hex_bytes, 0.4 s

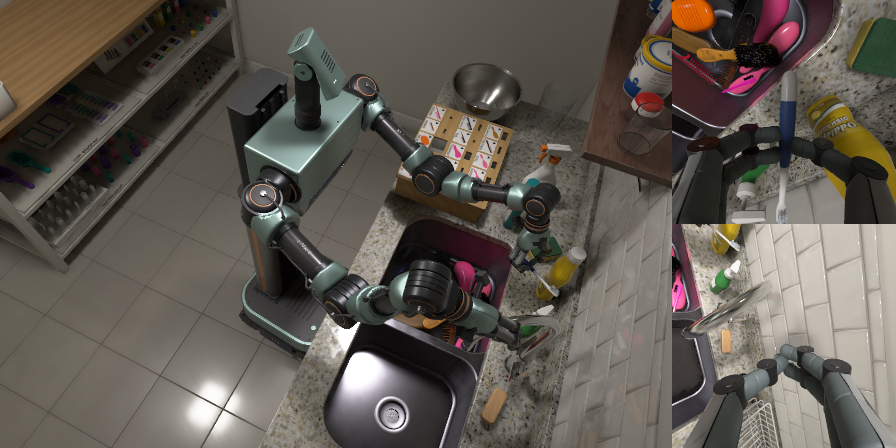R 357 851 308, 77 62 -15, 54 -75 -38, 0, tips 0 -4 145, 12 4 146, -12 6 146. L 580 1152 628, 14 95 -28, 94 -4 34, 7, tips 0 14 129, 12 -10 130, -12 -9 130. Base. Camera 2193, 3 84 55, 100 -4 0

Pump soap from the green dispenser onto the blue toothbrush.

C0A7E89F7B509DBCBBFFF8008008008008008008008008008AF7BD9AD84E88D7E5FFF800800800800800800800800800800800800
